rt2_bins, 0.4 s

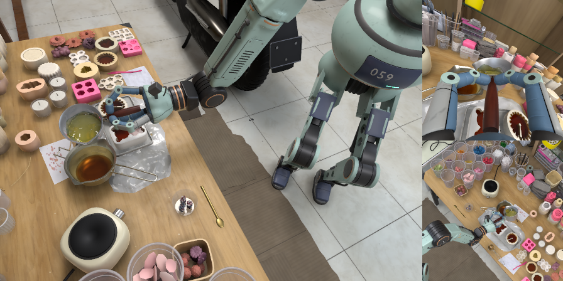R 436 -627 136, 65 -76 -9, -76 -63 -12, 10, tips 0 -13 131, 10 6 132, -13 7 131. Camera 785 -311 657, -58 -11 -80, -32 94 10

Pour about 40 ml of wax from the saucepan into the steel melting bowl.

0 128 128 128 128 128 128 255 128 128 129 127 128 127 128 128 128
